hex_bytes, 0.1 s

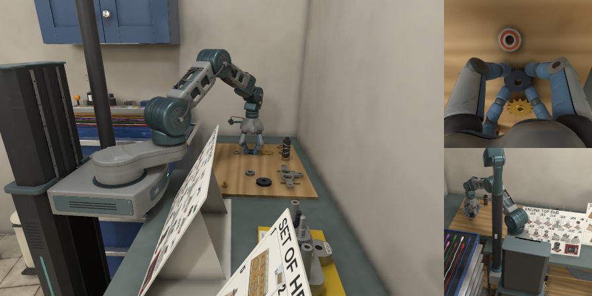R 135 462 1183, 0 100 0, 78 0 62, 41, tips 0 -29 157, 29 0 157, 0 31 157, -31 0 157. Base. Camera 1292, 0 36 93, 100 0 0

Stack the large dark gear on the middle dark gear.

7EE7F07AA800800800D7F800800800800800800800800800800800800800800800
